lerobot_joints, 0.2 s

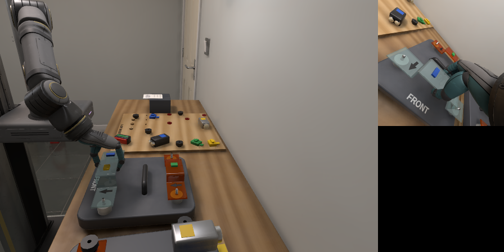R joints 63 38 -3 89 49 49 -98, 356 -399 83, 0 1 -100, 100 1 0, 20, tips 12 21 104, 17 57 104, 3 50 104. Torso joints 578. Base. Camera 478 -911 424, 14 90 -40, 99 -14 5
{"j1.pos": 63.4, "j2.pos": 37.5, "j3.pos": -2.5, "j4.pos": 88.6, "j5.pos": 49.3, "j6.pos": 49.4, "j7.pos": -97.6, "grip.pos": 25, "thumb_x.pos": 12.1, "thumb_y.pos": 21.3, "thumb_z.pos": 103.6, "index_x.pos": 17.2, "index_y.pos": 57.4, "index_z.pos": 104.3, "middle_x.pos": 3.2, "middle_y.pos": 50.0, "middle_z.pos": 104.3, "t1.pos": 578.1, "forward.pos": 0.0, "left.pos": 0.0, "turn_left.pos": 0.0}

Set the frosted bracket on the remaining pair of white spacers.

{"j1.pos": 63.7, "j2.pos": 38.4, "j3.pos": -2.2, "j4.pos": 88.7, "j5.pos": 49.8, "j6.pos": 48.6, "j7.pos": -98.6, "grip.pos": 5, "thumb_x.pos": 12.8, "thumb_y.pos": 35.8, "thumb_z.pos": 100.4, "index_x.pos": 17.2, "index_y.pos": 48.1, "index_z.pos": 101.7, "middle_x.pos": 3.5, "middle_y.pos": 45.1, "middle_z.pos": 102.7, "t1.pos": 578.1, "forward.pos": 0.1, "left.pos": -0.1, "turn_left.pos": 0.0}
